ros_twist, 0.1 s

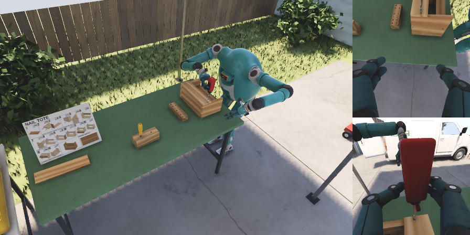R 440 128 302, 15 97 -20, 99 -15 3, 34, tips 0 -20 141, 12 32 148, -12 32 148. L 463 410 252, 10 -60 -79, -99 -5 -9, 107, tips 0 63 146, 12 -61 147, -12 -61 147. Base. Camera 1529 1197 1359, -43 -59 -68, -83 55 5

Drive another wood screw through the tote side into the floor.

right_twist: {linear: {x: 0.000, y: 0.000, z: 0.000}, angular: {x: 0.00, y: 0.00, z: 0.00}}
right_gripper: {position: 0.019}
right_thumb: {thumb_x: 0.000, thumb_y: 0.000, thumb_z: 0.000}
right_index: {index_x: 0.000, index_y: 0.000, index_z: 0.000}
right_middle: {middle_x: 0.000, middle_y: 0.000, middle_z: 0.000}
left_twist: {linear: {x: 0.000, y: 0.000, z: 0.000}, angular: {x: 0.00, y: 0.00, z: 0.00}}
left_gripper: {position: 0.107}
left_thumb: {thumb_x: 0.000, thumb_y: 0.000, thumb_z: 0.000}
left_index: {index_x: 0.000, index_y: 0.000, index_z: 0.000}
left_middle: {middle_x: 0.000, middle_y: 0.000, middle_z: 0.000}
cmd_vel: {linear: {x: 0.000, y: 0.000}, angular: {z: 0.00}}
